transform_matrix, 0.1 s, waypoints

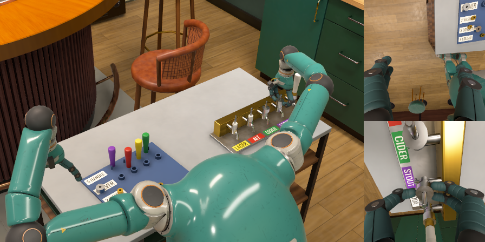R 518 -614 90, 0 0 -100, 100 4 0, 27, tips 0 -24 129, 12 20 131, -12 20 131. L 276 421 307, -1 -1 -100, 0 -100 1, 126, tips 0 75 145, 12 -74 147, -12 -74 147. Base. Camera -745 634 1335, 67 -41 -62, -50 -87 4
right matrix: -0.042 0.999 0.004 0.518 0.999 0.042 -0.002 -0.614 -0.002 0.004 -1.000 0.090; gripper: 0.027; thumb: 0.000 -0.024 0.129; index: 0.012 0.020 0.131; middle: -0.012 0.020 0.131
left matrix: 1.000 0.001 -0.005 0.276 0.001 -1.000 -0.007 0.421 -0.005 0.007 -1.000 0.307; gripper: 0.126; thumb: 0.000 0.075 0.145; index: 0.012 -0.074 0.147; middle: -0.012 -0.074 0.147
base: 0.000 0.000 0.000

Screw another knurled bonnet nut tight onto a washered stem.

right matrix: -0.189 0.982 -0.003 0.517 0.982 0.189 0.003 -0.614 0.003 -0.003 -1.000 0.090; gripper: 0.034; thumb: 0.000 -0.029 0.129; index: 0.012 0.024 0.131; middle: -0.012 0.023 0.131
left matrix: 1.000 0.000 0.000 0.277 0.000 -1.000 -0.001 0.421 0.000 0.001 -1.000 0.308
